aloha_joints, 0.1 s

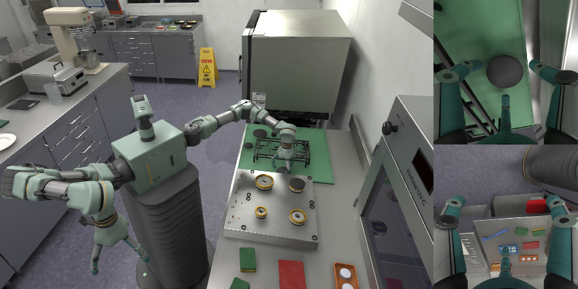R joints -22 134 39 96 -87 114 83, 416 -345 353, 0 0 -100, 0 100 0, 142, tips 0 -82 147, 71 41 147, -71 41 147. L joints 83 90 -90 92 -117 96 -67, 359 597 40, 4 -3 -100, 77 -63 5, 90, tips 0 53 147, 46 -27 146, -46 -26 146. Torso joints 393. Base. Camera 969 -428 1080, -60 53 -60, 68 73 -5
[1.443, 1.569, -1.572, 1.597, -2.050, 1.679, -1.172, 0.63, 0.000, 0.053, 0.147, 0.046, -0.027, 0.146, -0.046, -0.026, 0.146, -0.387, 2.336, 0.676, 1.677, -1.515, 1.985, 1.451, 1.00, 0.000, -0.082, 0.147, 0.071, 0.041, 0.147, -0.071, 0.041, 0.147, 0.393, 0.000, 0.000, 0.000]

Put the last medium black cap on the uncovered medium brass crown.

[1.419, 1.566, -1.588, 1.595, -2.029, 1.624, -1.149, 0.63, 0.000, 0.053, 0.147, 0.046, -0.027, 0.146, -0.046, -0.027, 0.146, -0.387, 2.336, 0.676, 1.677, -1.515, 1.985, 1.451, 1.00, 0.000, -0.082, 0.147, 0.071, 0.041, 0.147, -0.071, 0.041, 0.147, 0.393, 0.000, 0.000, 0.000]
